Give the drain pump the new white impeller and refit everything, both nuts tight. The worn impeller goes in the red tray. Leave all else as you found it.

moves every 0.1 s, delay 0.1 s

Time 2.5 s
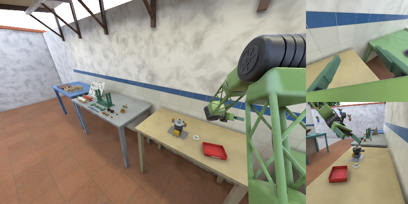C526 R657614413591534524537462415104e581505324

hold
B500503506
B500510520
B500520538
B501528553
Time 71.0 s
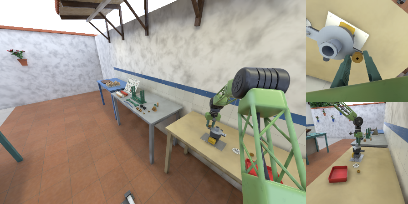C526 R629656435500600500402500522034e597528345

R500500500500541500500
R500500500500541500500
R500500500500542500500
R500500500500542500500
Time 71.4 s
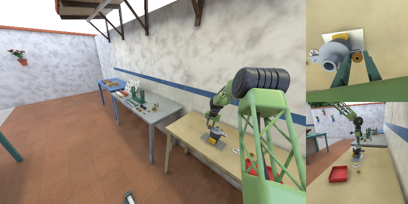C526 R629656435500600500433500574034e597528345

R500500500500542500500
R500499500500542500500
R500500500500541500500
R500501500500541500500
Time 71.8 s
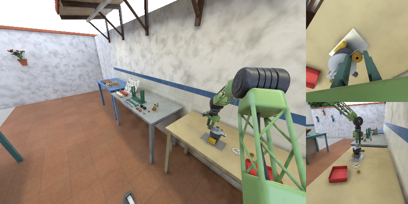C526 R629655435500600500488500599034e597528345

R500500500500542500500
R500500500500542500500
R500500500500542500500
R500500500500542500500
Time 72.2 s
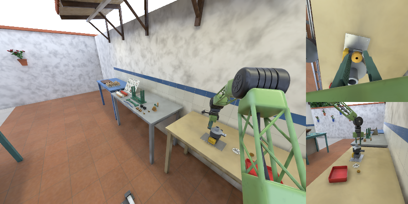C526 R629656435500600500548500588034e597528345

R500500500500541500500
R500500500500541500500
R500500500500535500500
R500500500500524500500
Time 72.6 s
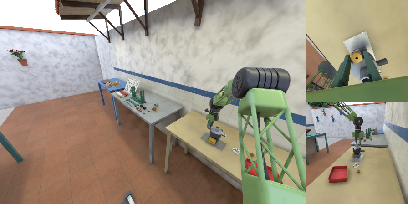C526 R629656435500600500590500545034e597528345

R500500500500512500500
R500500500500504500500
hold
R500500500500500500488
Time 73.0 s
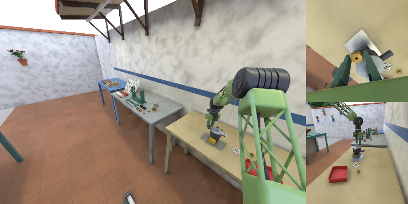C526 R629656435500600500597500523034e597528345

hold
hold
hold
hold
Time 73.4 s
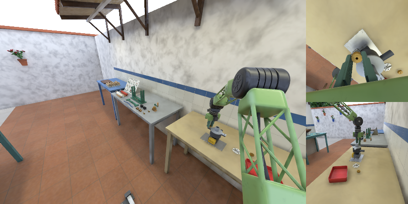C526 R629656435500600500597500523025e597528345

R500500500500489500496
R501500500500473500500
R501499500500463500500
R501499500500459500500
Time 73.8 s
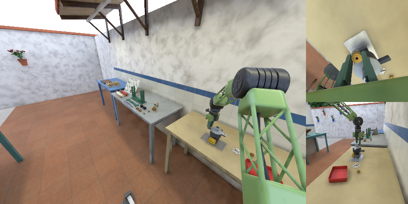C526 R629656435500600500589500546025e597528345

R500500500500459500500
R500500500500459500500
R500499500500459500500
R500499500500459500500
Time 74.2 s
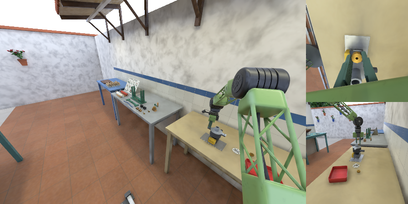C526 R629656435500600500547500588025e597528345

R500500500500459500500
R500500500500459500500
R500500500500459500500
R500500500500459500500
